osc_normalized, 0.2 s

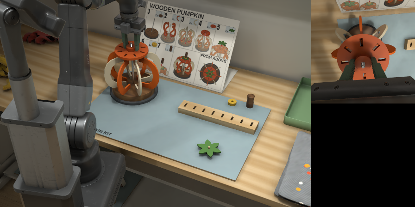R 536 -72 224, 0 0 -100, -27 -96 0, 39. Camera -962 -487 1137, 77 17 -61, 20 -98 -2

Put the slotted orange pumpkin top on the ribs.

[-0.002, 0.000, -0.033, 0.000, 0.000, 0.000, 0.99]
